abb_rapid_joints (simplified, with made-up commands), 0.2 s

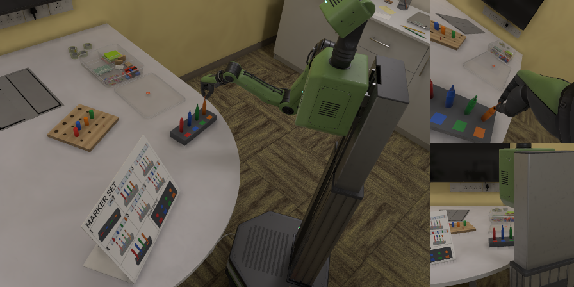R joints 10 18 105 -78 32, 540 -297 145, 9 1 -100, 88 -48 7, 0, tips 14 38 124, 16 53 125, 7 45 63, -10 43 56. Torso joints 759. Base. Camera 192 1089 1247, 14 -70 -70, -96 -27 8
MoveAbsJ [9.8,18.4,105.5,-77.9,32.5], v10, fine, tool0;
g_MoveTo 0.0;
Set_thumb [14.5,38.5,124.2];
Set_index [16.4,53.0,125.2];
Set_middle [6.6,45.4,63.0];
Set_ring [-9.9,42.7,55.7];
Set_torso [758.8];
Set_base [0.0,0.0,0.0];

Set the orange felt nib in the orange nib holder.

MoveAbsJ [9.5,18.4,105.1,-77.1,32.3], v20, fine, tool0;
Set_thumb [15.4,46.1,122.2];
Set_index [17.4,45.4,122.3];
Set_middle [6.6,44.5,63.3];
Set_ring [-9.9,42.8,55.7];
Set_base [-0.1,0.0,0.0];
